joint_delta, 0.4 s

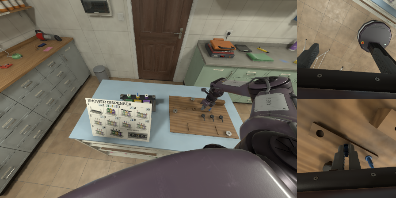R joints 76 63 -125 52 -46 21 79, 421 -603 41, 0 0 -100, 20 -98 0, 8. L joints 16 137 -17 111 -76 43 103, 326 482 458, 0 0 -100, 0 -100 0, 110. Torso joints 907. Base. Head -17 52. Camera 127 -23 751, 59 -18 -79, -30 -95 0

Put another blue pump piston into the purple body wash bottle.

R530521502527474485489492 L501500499500500500500500 B500500500 E501500
